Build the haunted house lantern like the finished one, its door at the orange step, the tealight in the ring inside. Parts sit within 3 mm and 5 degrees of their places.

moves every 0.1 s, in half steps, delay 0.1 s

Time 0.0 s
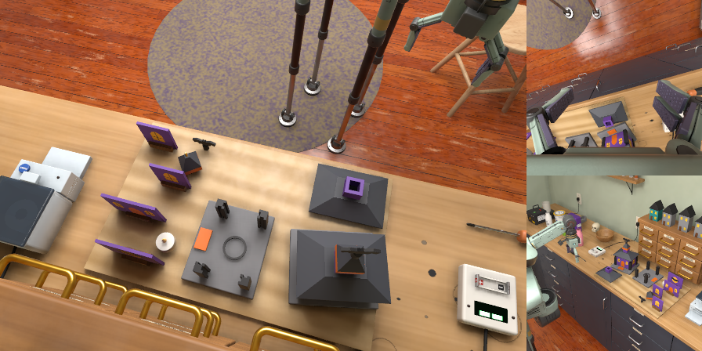C566 R579623361500600500584500446120e621598432

hold
R499500498
R500502494498500499500
R499506484491500498500
R500508473486498496500
R499510463482498495500
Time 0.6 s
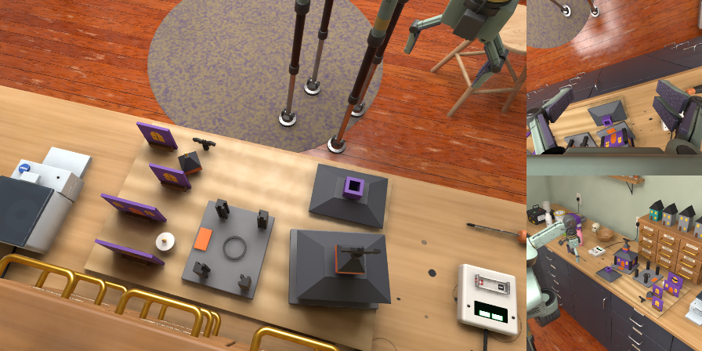C566 R579623359501600497584498446120e622599431

R498512451475500493500e502504501
R499510440468502491500e503504503
R498504432462504491500e505508503
R494500423457506490500e503510497
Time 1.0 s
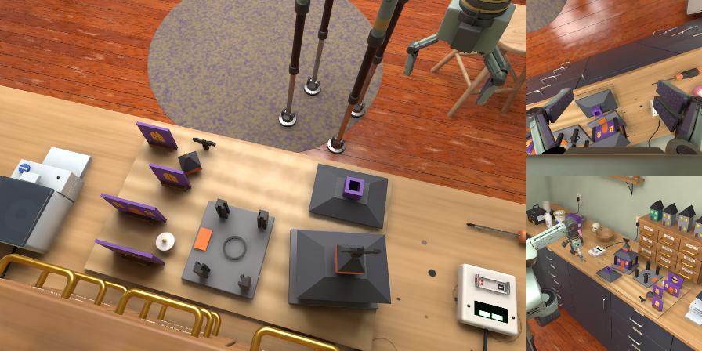C566 R579625347507597477583482448120e622600431

R489492415452508487500e503510497
R483480413448512486500e506514498
R474468412444518485500e506514500
R460456414437526485500e506516500
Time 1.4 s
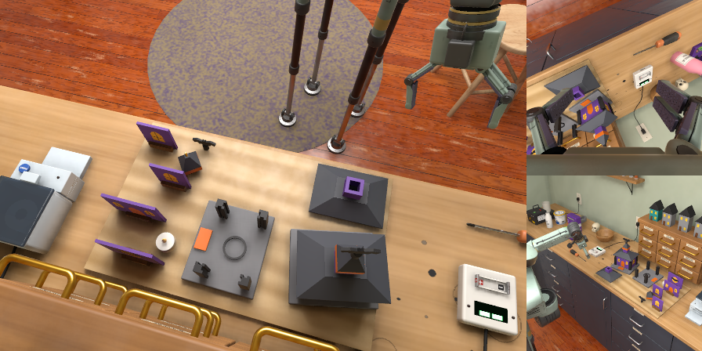C566 R576623329512582444577457453120e622602430

R444442423435532484500e509520502
R425430437434538482500e508522498
R405422455434542480500e505518496
R382414477431550477500e505520496
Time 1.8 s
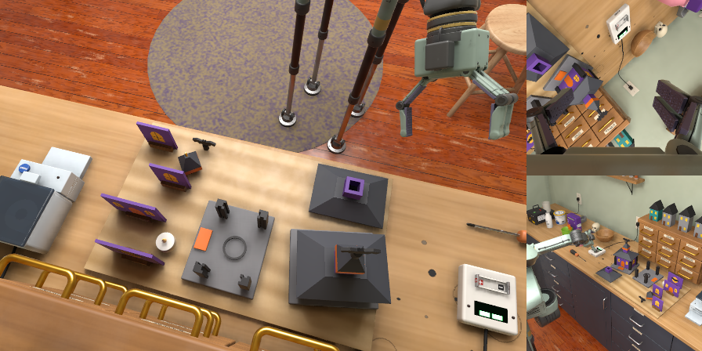C566 R566612315505553415562432461120e623605429

R366410500430556475500e505520494
R352404523429562471500e504518493
R345400542427564465500e497514484
R344400557425564460500e492514473
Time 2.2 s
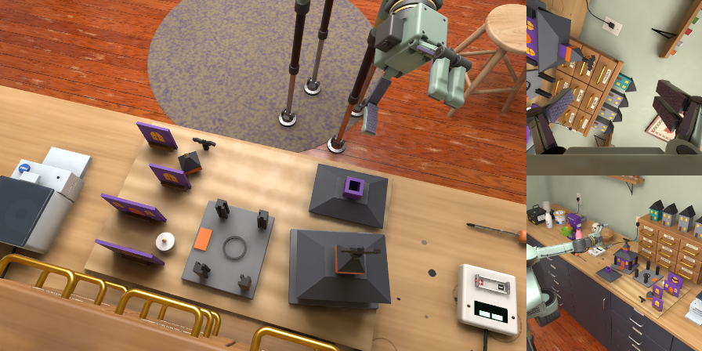C566 R539594314475509404535408482120e624607428

R347410566426562455500e484512461
R355430574428558453500e480510454
R360458583429558450500e476514449
R376488587433554451500
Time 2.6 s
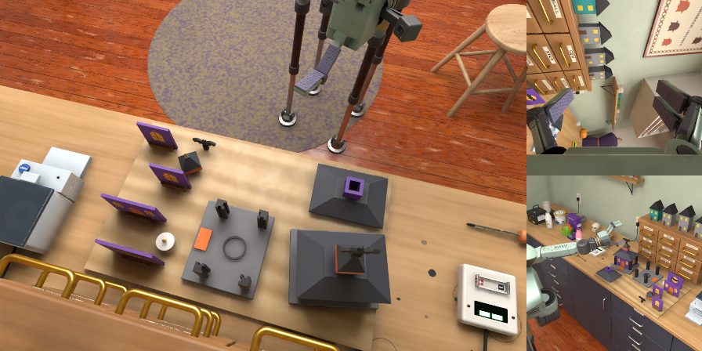C566 R507575327433479429504403525120e620608421

R392516584437550450500
R405538580438546447500e469508453
R423558571443540448500e470512455
R438574558447538447500e469508457
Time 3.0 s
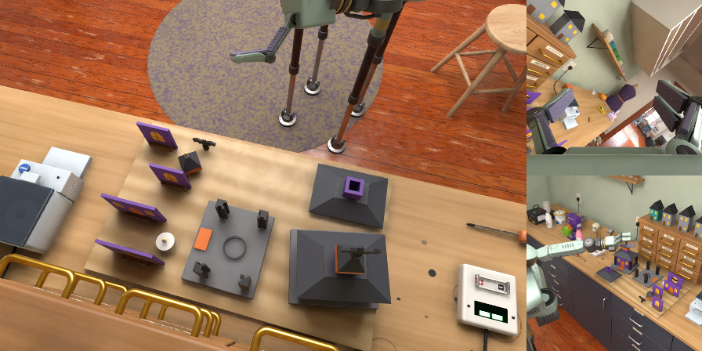C566 R483577345407485467489427567120e615609411

R456582542454532449500e470504463
R471584529458528450500e471504467
R481584520460524451500e472504469
R492578509466520456500e474500474
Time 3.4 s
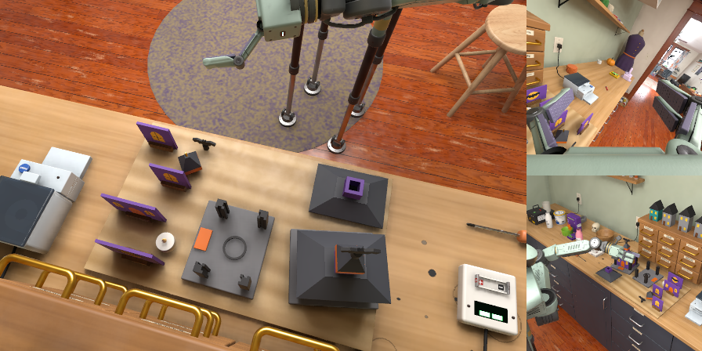C566 R473596355402519493487465593120e607612401

R498572501470518461500e477498478
R503562497475514464500e477498480
R507554494478512467500e480500481
R510544491481508472500e483500486
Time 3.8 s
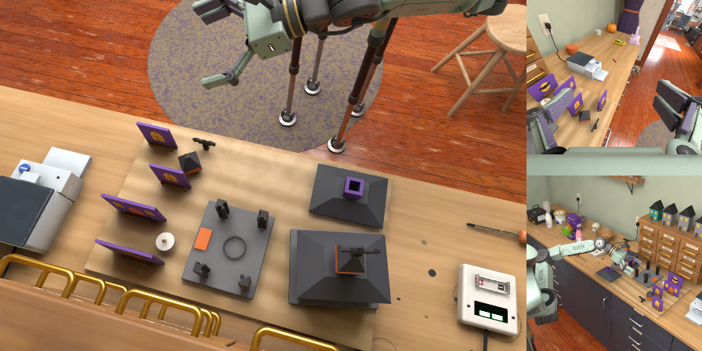C566 R472609355409542498492487599120e603612398

R508534491487506479500e486498489
R506524492491504484500e489498493
R505514494495502491500
R503506497
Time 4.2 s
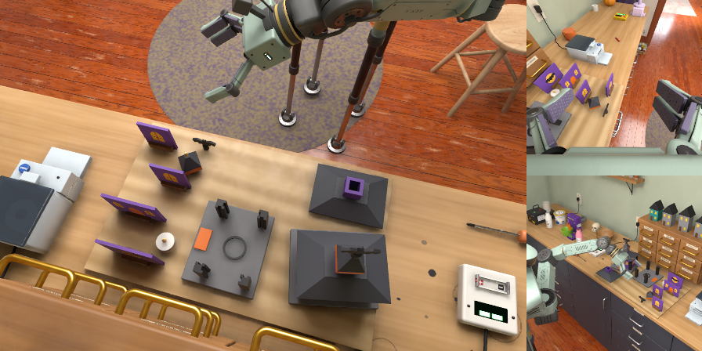C566 R474617353417556497496499600120e600612395

R502502499499500498500
hold
hold
B501500500
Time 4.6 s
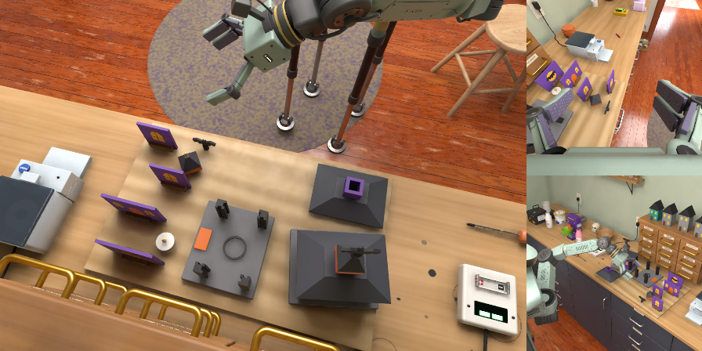C566 R474618353418557497496500600120e600612395

B510503501
B525507503
B540510505
B549513506
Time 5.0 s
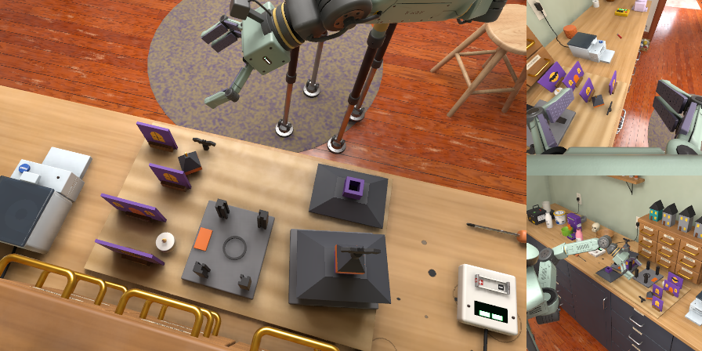C566 R474617349418557496496500600120e599612391

B550513506
B544512506
B531508504
B514504502
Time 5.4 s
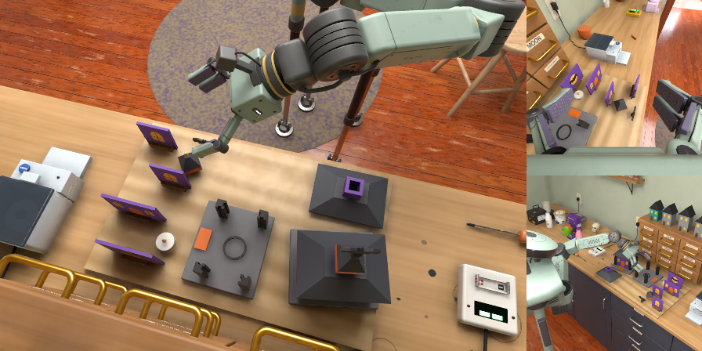C566 R470618326418557495494500600120e595612371

hold
R501496504
hold
hold
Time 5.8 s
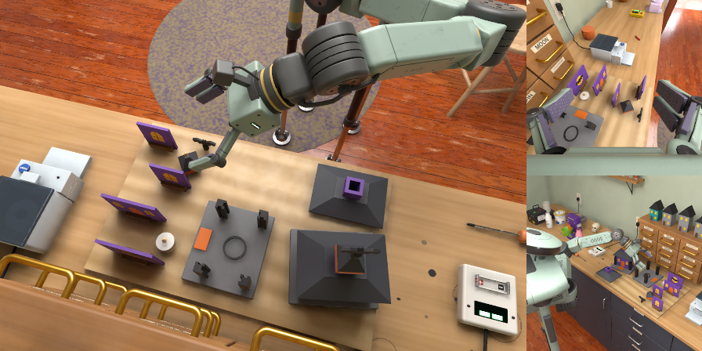C566 R470617323418557495494500600120e594612368

hold
hold
B502499501
B508498503
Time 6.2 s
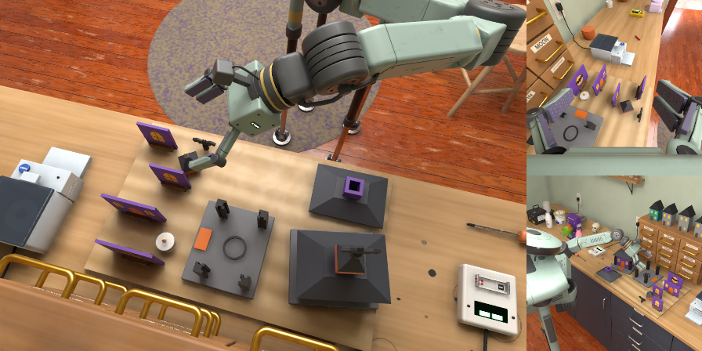C566 R469618323418557495494500600120e594612368

B515496505
B515496505
hold
hold
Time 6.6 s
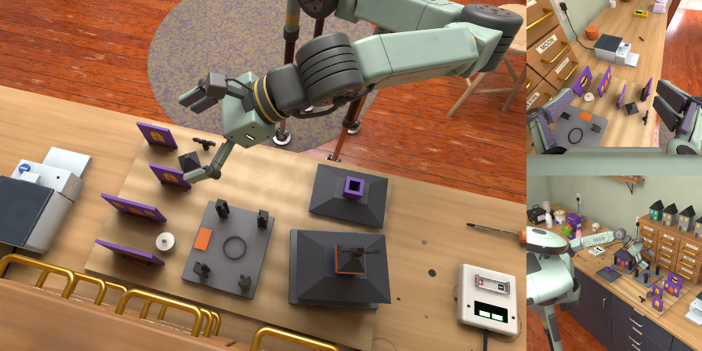C566 R467618318418558494492500600120e592612365

hold
hold
hold
hold
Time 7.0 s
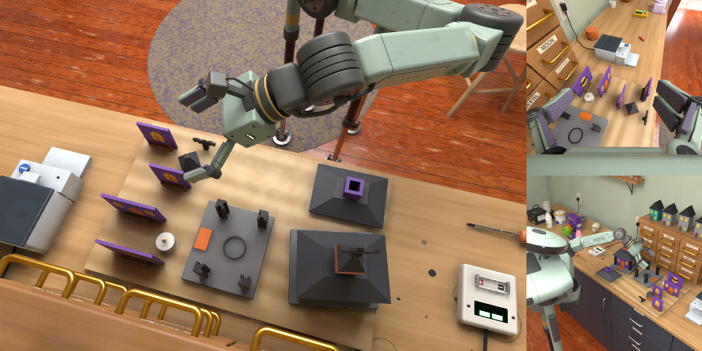C566 R468618318418557494492500600120e592612365

hold
hold
R486494495500502500460
R468490490500504500460
R442494482500510500460
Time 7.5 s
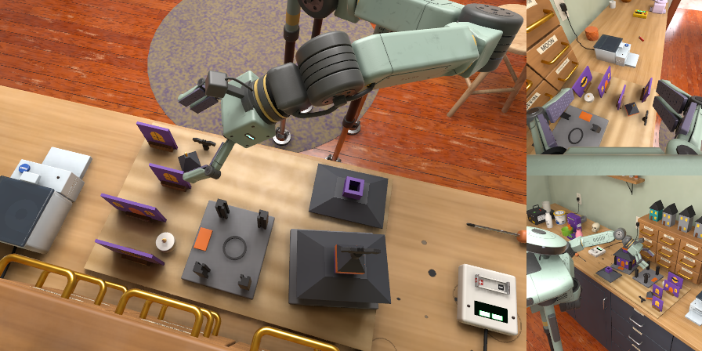C566 R466617318418557495493500600119e589611363

R422502477500514502460
R410512471499518502460
R410524471499518502460
R417534476499516502460
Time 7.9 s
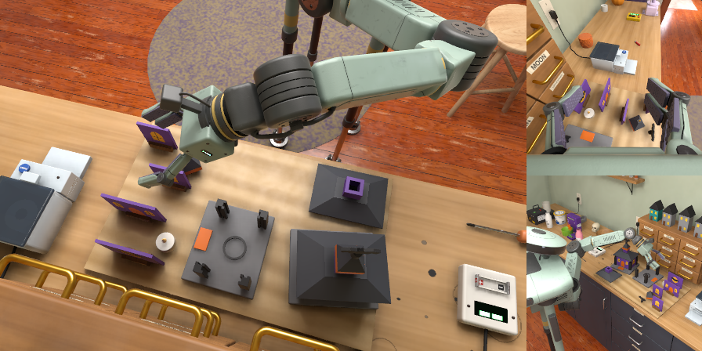C566 R452617313418557503503500600094e576613353

R428544477500516502460
R439556480500516502460
R452566483499514502460
R464576489499514502467
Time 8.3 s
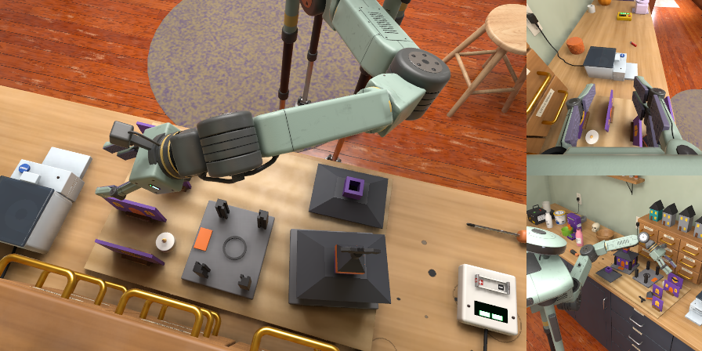C566 R434629308418556515518499598052e557623344

R476580494500514502500
R487570497500510502500
R496548499
R500522500
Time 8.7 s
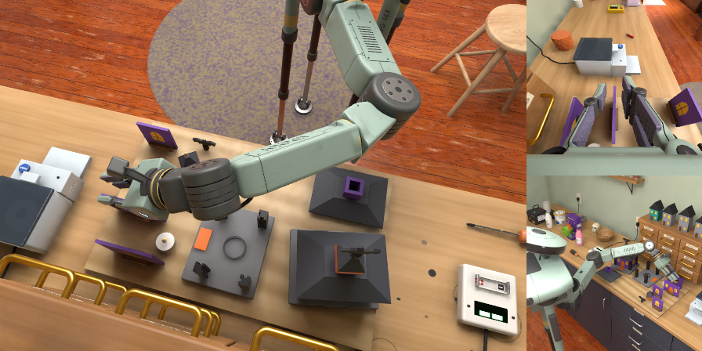C566 R430644307419554522526500597024e553632342

R502506500500500500500
hold
R500500500
R500502500
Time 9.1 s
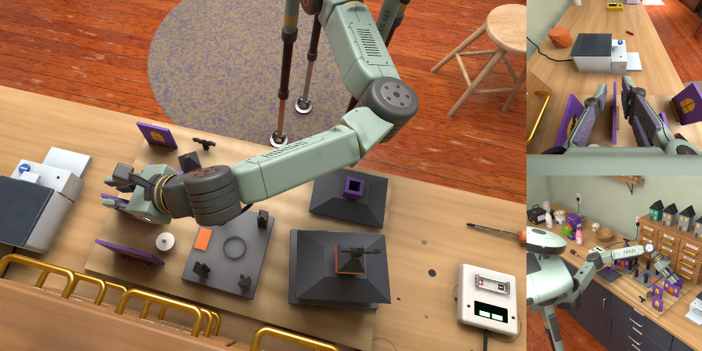C566 R430646307419554522526500597024e553633342

R500516500
R500534500
R500548500
R500552500
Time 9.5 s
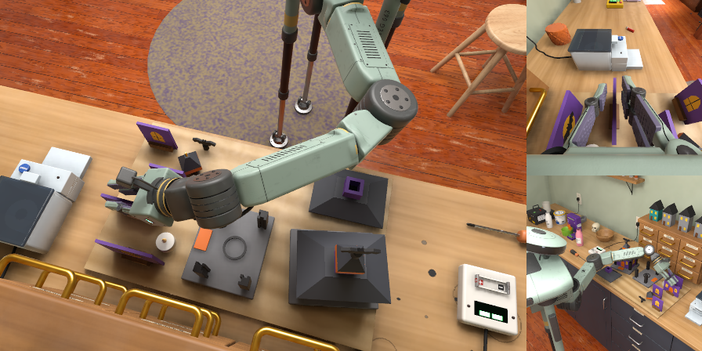C566 R430650307419554522526500597024e553635342

R500542500
R500528500
hold
hold
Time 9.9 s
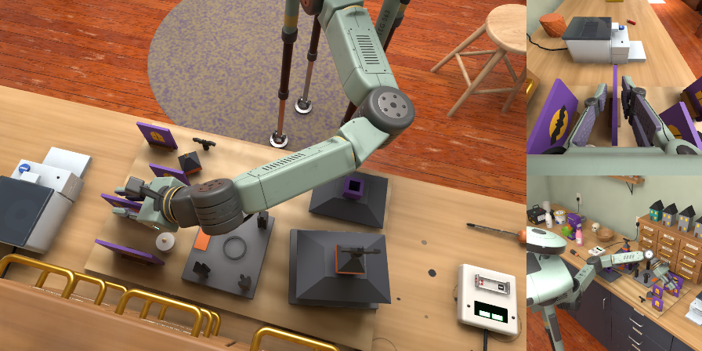C566 R430658307419554522526500597024e554640342

R500500500
R500500500500502500476
hold
hold
R500500500
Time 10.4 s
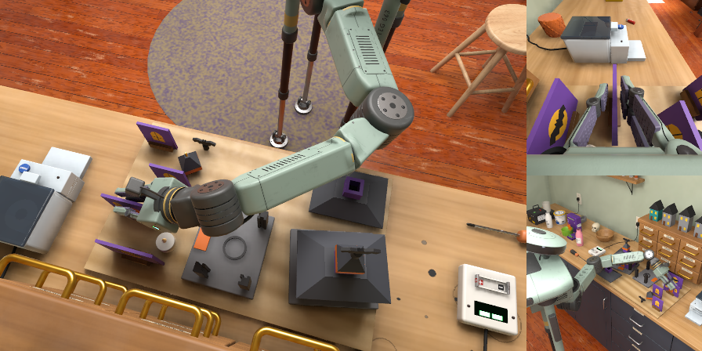C566 R430658307419554523527500596017e554640342

hold
hold
hold
hold
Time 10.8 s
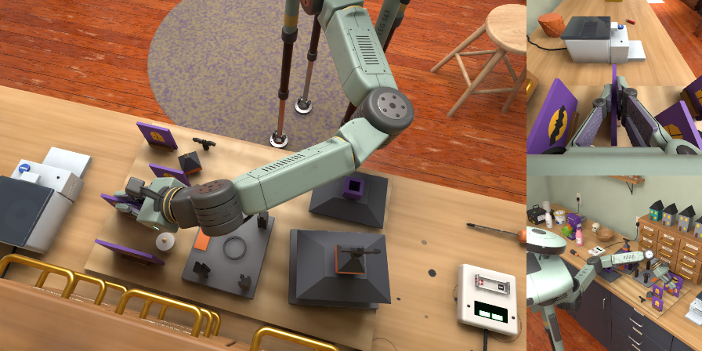C566 R430658307419554523527500596005e554640342

R500494500
R500482500
R500466500500496500500
R502450500500492500500
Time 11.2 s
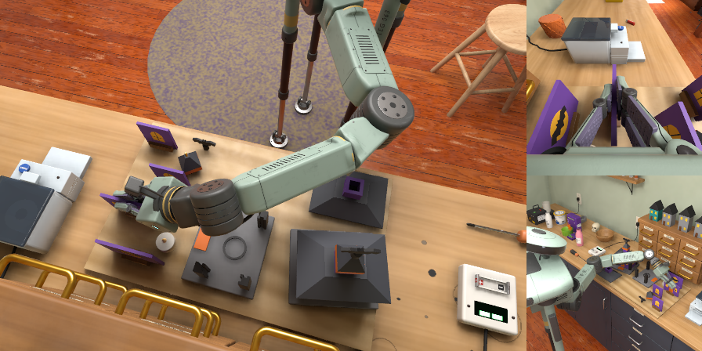C566 R430656307419554522527500596005e554638342

R503444497500486500500e522452507
R507450496500476500500e534448510
R511460493500468500500
R516462492500462500500
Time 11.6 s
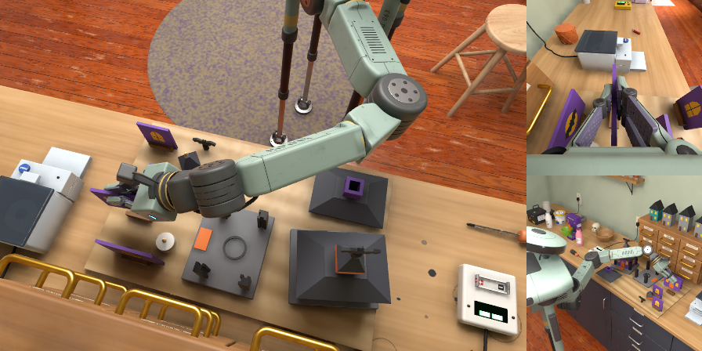C566 R431646306417555514516500599005e558631343

R520464491500462500500
R526468487500464500500
R529472484500462500500
R531476486500462500500
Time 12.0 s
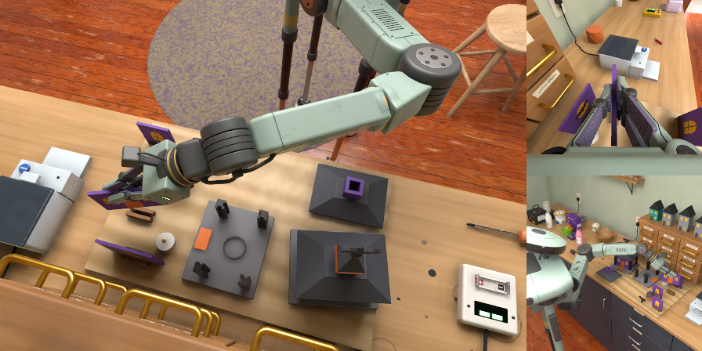C566 R435639304417555490488500599005e567616348

R535478485500462500500e525422539
R537482484500462500500e521446534
R537486482502462500500e516458529
R537486484502462500500e512468524
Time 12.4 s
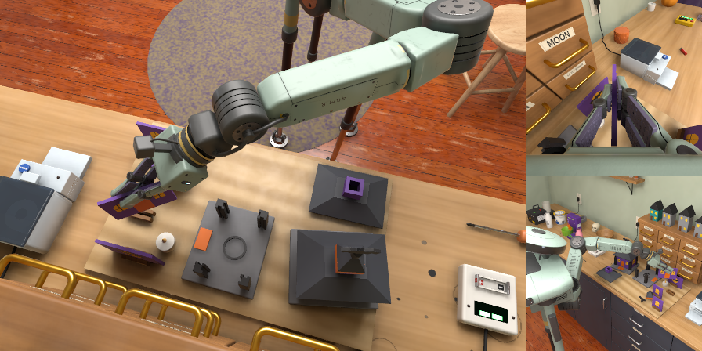C566 R443634300424554465458500591005e573598358

R537488484500462500500e512486514
R539490482500460500500e513506503
R540492479500460500500e511524493
R541494481500460500500e507534488
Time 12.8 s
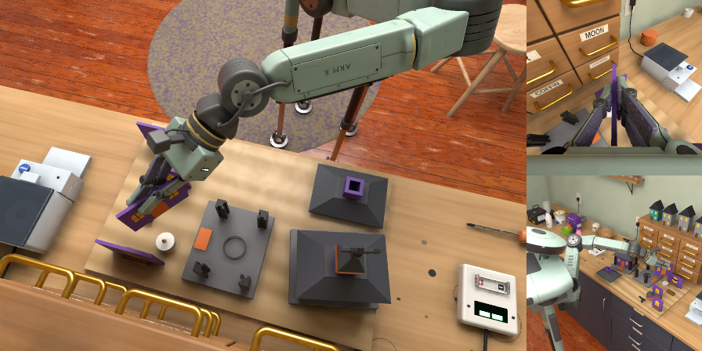C566 R450631297435555447437500578005e575597359

R541496481500462500500e502538483
R541496481500462500500e495540479
R541498483500460500500e489528482
R541500483500460500500
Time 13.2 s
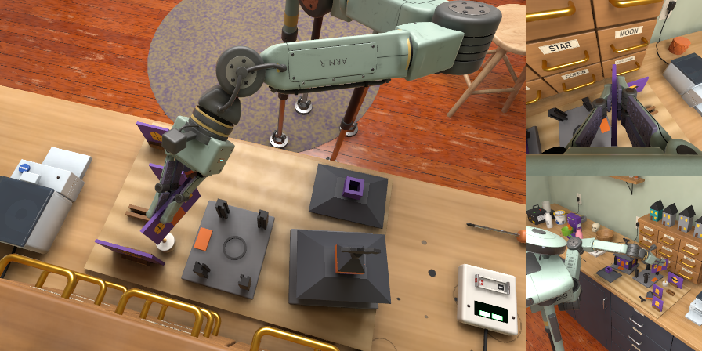C566 R459630293452554431418500558005e576605356

R539500484500464500500
R541502483500466500500e489492497
R536508487500474500500e494512491
R526514489501486498500e499526490
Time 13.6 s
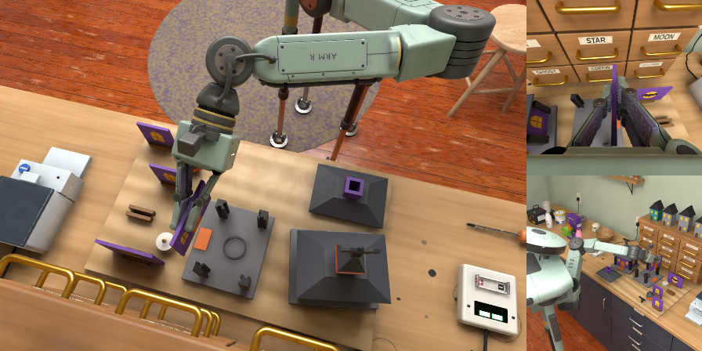C566 R469630289474554420405500531005e574606354

R515514494500494498500e504524493
R508508498500498500500
R502502500
hold
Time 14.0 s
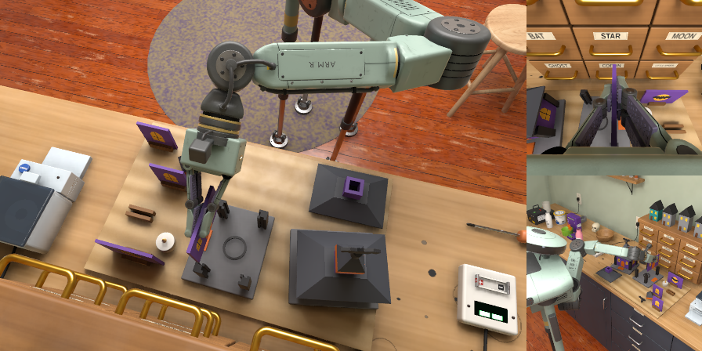C566 R472633288478554419404500527005e574609354

hold
R500504500
R500508500
R498512500
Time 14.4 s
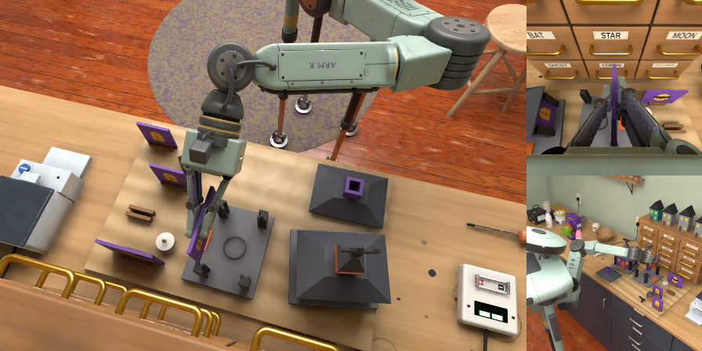C566 R472633288478554419404500527005e574610353

R498512500
R499512502
R500512500
R500510500
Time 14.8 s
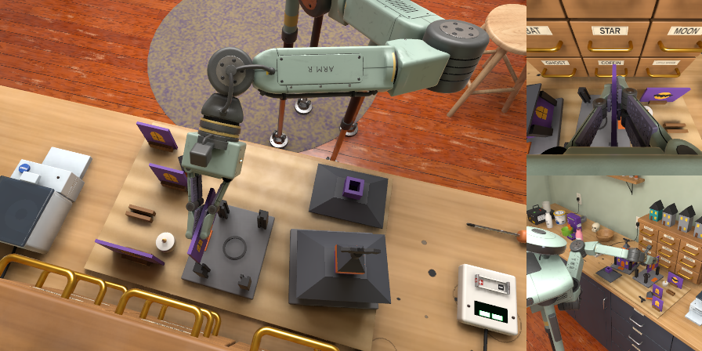C566 R472636288478554419404500527005e574610353

R500510500
R500512500
R500512500
R500512500
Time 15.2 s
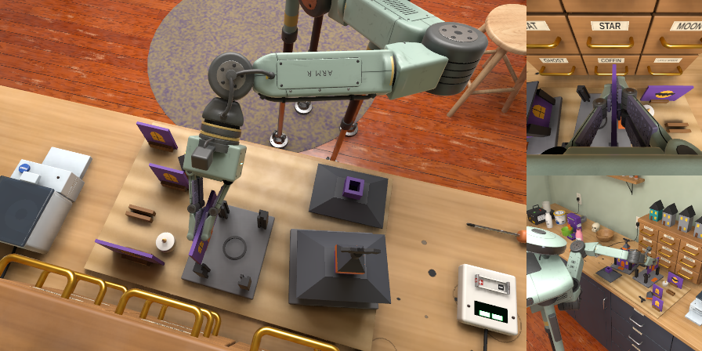C566 R472638288478554419404500527005e574612353

R500508500
R500504500
hold
hold
R500514500
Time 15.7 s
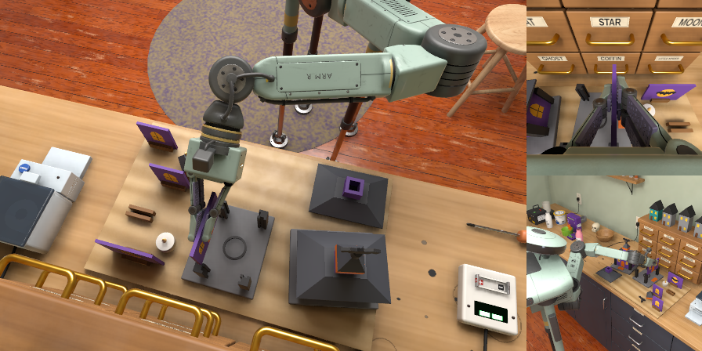C566 R472639288478554419404500527005e574613353

R500530500
R500548500
R500558500
R500552500
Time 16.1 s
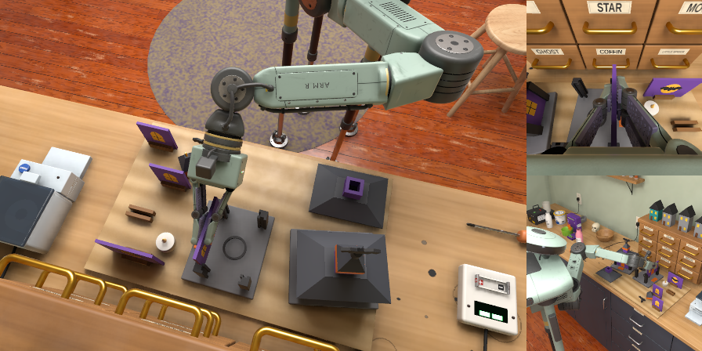C566 R472648288478554419404500527005e575617351

R500538500
R500522500
R500514500500500500514
hold
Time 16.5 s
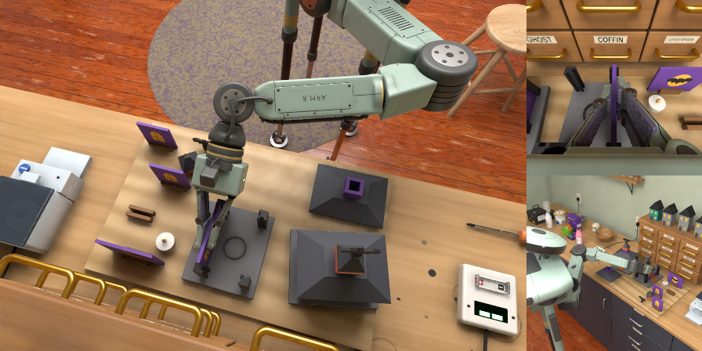C566 R472654288478554419404500527005e575620351

hold
hold
R500498500
R500488500
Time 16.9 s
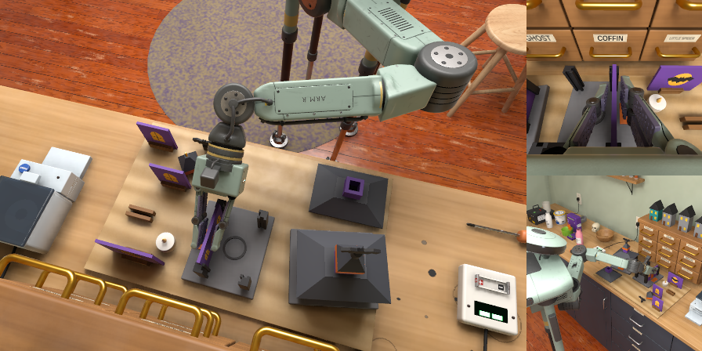C566 R472655288478554419404500527020e575621351

R500474500e499478504
R500456500
R498444500500502498536
R488454501503506497500
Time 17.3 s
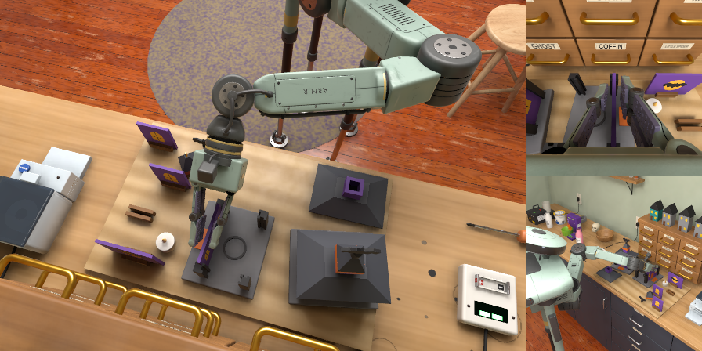C566 R472648288477554419404500527020e575617352

R477472500510508498500
R465490501515514496500
R457498503521522493500
R450502505524526490500
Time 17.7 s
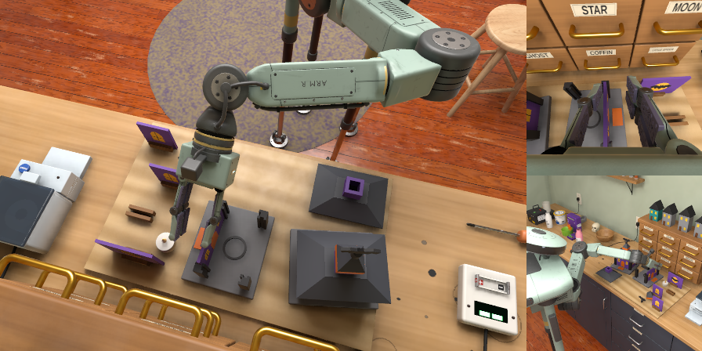C566 R466643288473562426406500535044e572613351

R450508505526528487500
R450514507524528488500
R452518506524526488500
R458526505523526486500
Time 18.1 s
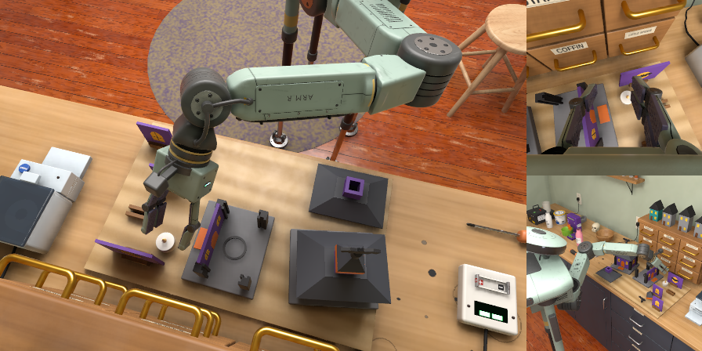C566 R455645289466576445415500553056e563613348

R464534503521526484500
R472540503521526484500
R482540503517524485500
R490538502512516489500
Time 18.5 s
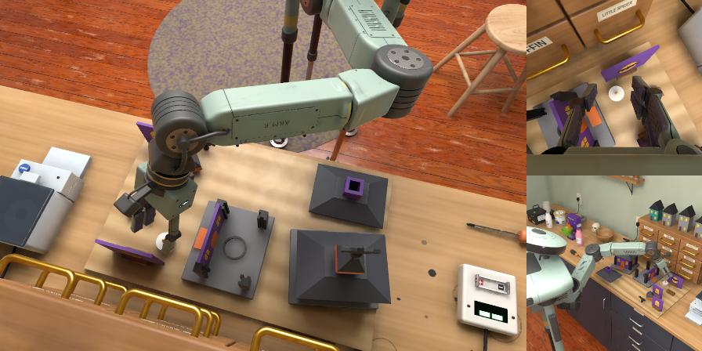C566 R448653290467588467429500570056e550616343

R496534501506508492500
R498522500503504495500
hold
hold
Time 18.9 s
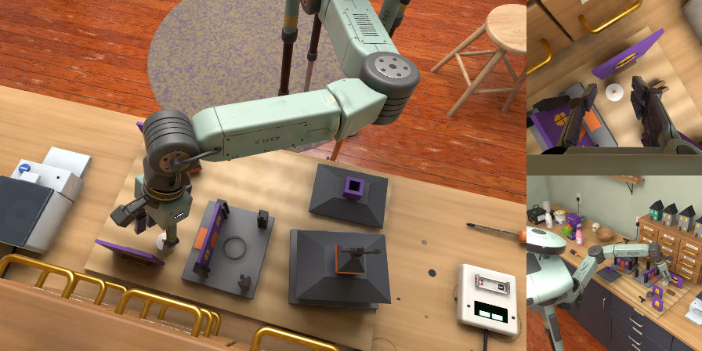C566 R447658290470591471432500573056e548618343

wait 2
R502514500
R502528500
R500542500
R498544500
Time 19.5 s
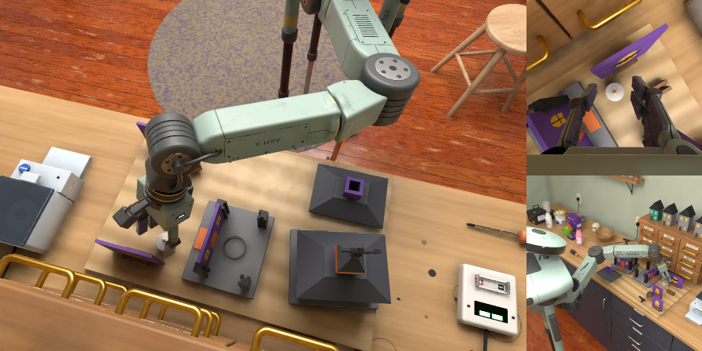C566 R447662290470591471431500573056e549620342

R500534500
R500522500
hold
hold
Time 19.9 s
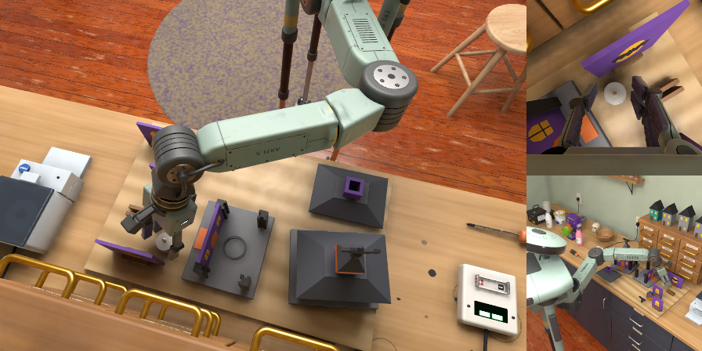C566 R447668290470591471431500573056e549623342

R500500500
R500500500500500500460
R500500500500500500460
R500500500500500500460
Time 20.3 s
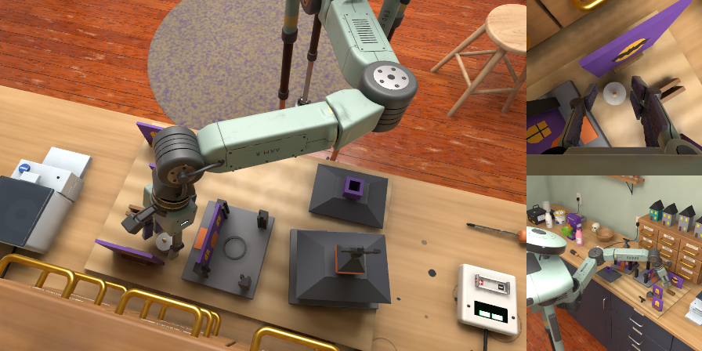C566 R447668290470591471431500573052e549623342

R500500500500500500460
R500500500500500500460
hold
hold
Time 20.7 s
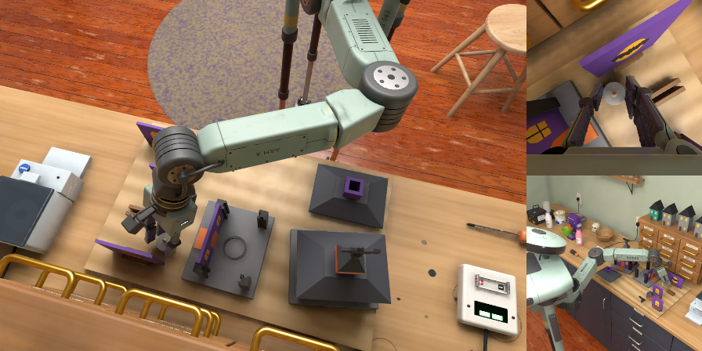C566 R447668290470591471431500573036e549623342

hold
R500492500
R500478500
R502460500500506500500
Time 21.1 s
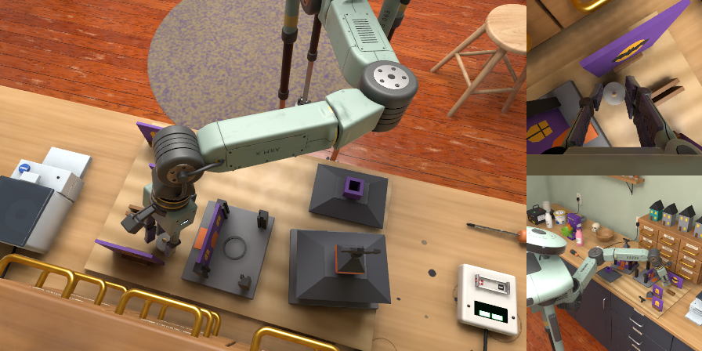C566 R447666290470591471431500573035e549622342

R504446499500514500500
R510438499500522500500
R516438500500528500500
R524440498500530500500
